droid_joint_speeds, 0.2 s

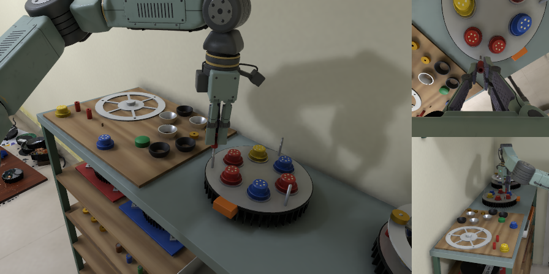R joints -38 111 76 108 66 96 -31, 643 -152 130, 0 0 -100, -67 -75 0, 13. Torso joints 619. Base. Camera 208 -468 433, 68 53 -50, 64 -76 7

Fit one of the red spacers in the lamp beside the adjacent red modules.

[0.00, -0.05, 0.08, 0.06, 0.07, -0.08, -0.02, 0.92, 0.000, 0.000, 0.000, 0.00]
